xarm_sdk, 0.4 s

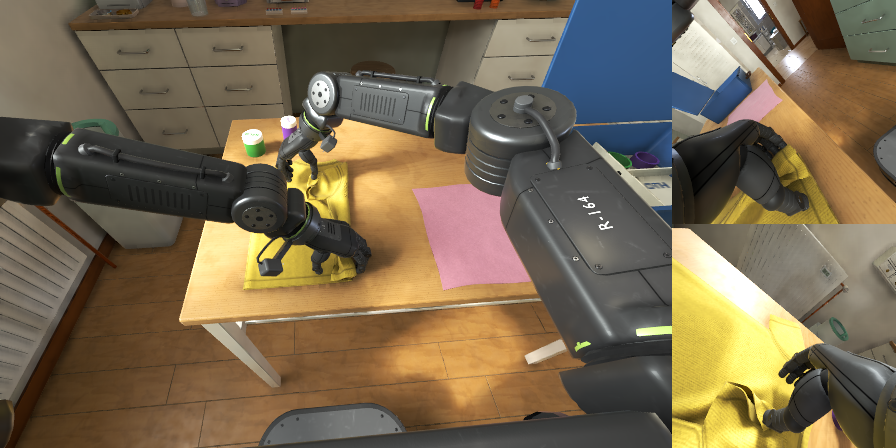R 607 36 34, 0 -13 -99, 17 98 -12, 43, tips 12 12 104, 18 67 106, 3 67 105, -10 68 102, -23 69 92. L 373 -30 24, 0 -3 -100, 0 100 -3, 58, tips 12 -4 105, 18 -75 105, 3 -75 105, -11 -75 102, -23 -76 91. Base. Camera 130 -5 461, 62 -5 -79, -8 -100 0
right.set_servo_cartesian([606.6, 36.0, 34.1, -172.8, 1.4, 170.3])
right.set_gripper_position(456)
right.move_thumb(12.2, 11.5, 104.4)
right.move_index(17.9, 67.3, 105.7)
right.move_middle(3.4, 67.4, 105.4)
right.move_ring(-10.5, 67.6, 102.3)
right.move_little(-23.2, 69.5, 92.0)
left.set_servo_cartesian([372.7, -30.4, 23.8, -178.3, -0.1, -179.9])
left.set_gripper_position(613)
left.move_thumb(12.1, -4.0, 104.6)
left.move_index(17.7, -74.5, 105.3)
left.move_middle(3.1, -74.8, 105.3)
left.move_ring(-10.6, -75.4, 102.3)
left.move_little(-23.4, -76.1, 91.4)
base.move(0.0, 0.0, 0.0)

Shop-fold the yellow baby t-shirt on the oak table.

right.set_servo_cartesian([604.7, 49.8, 33.6, -177.8, 0.7, 170.1])
right.set_gripper_position(459)
right.move_thumb(12.4, 11.3, 104.5)
right.move_index(17.9, 67.4, 105.7)
right.move_middle(3.4, 67.5, 105.3)
right.move_ring(-10.4, 67.8, 102.3)
right.move_little(-23.1, 69.7, 91.9)
left.set_servo_cartesian([372.0, -6.6, 33.1, -179.6, -0.1, -180.0])
left.set_gripper_position(635)
left.move_thumb(12.1, -2.7, 104.5)
left.move_index(17.6, -75.2, 105.2)
left.move_middle(3.1, -75.9, 105.3)
left.move_ring(-10.6, -76.4, 102.2)
left.move_little(-23.4, -77.2, 90.9)
base.move(0.0, 0.1, 0.0)
